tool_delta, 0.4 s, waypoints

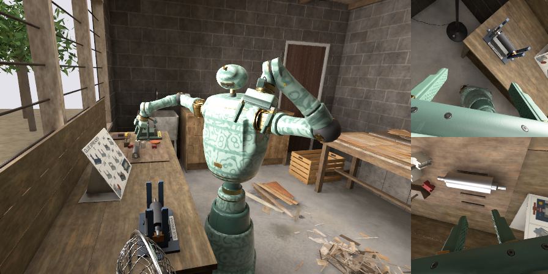R -457 431 1525, -39 91 13, 47 32 -83, 43. L 163 174 804, -38 91 -19, -73 -16 66, 110. Base. Camera 616, 1 27 96, 100 -4 0

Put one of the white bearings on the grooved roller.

R568376554496497535500 L500500500 B500500500
